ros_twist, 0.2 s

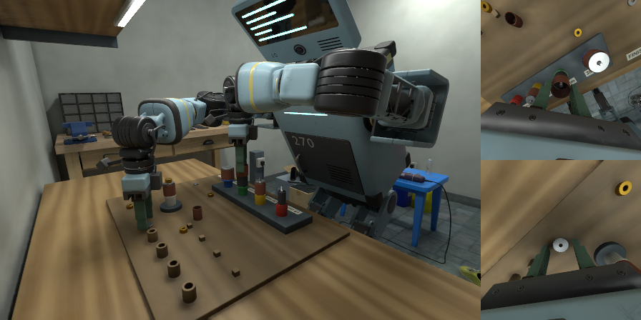R 671 -42 30, 1 -2 -100, -46 -89 1, 45. L 402 -21 116, 0 0 -100, -71 -71 0, 35. Base. Camera 780 526 308, -55 -80 -25, -82 57 -3

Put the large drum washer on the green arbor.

right_twist: {linear: {x: 0.000, y: 0.003, z: -0.026}, angular: {x: 0.00, y: 0.00, z: 0.00}}
right_gripper: {position: 0.045}
left_twist: {linear: {x: 0.000, y: -0.001, z: -0.023}, angular: {x: 0.00, y: 0.00, z: 0.00}}
left_gripper: {position: 0.030}
cmd_vel: {linear: {x: 0.000, y: 0.000}, angular: {z: 0.00}}
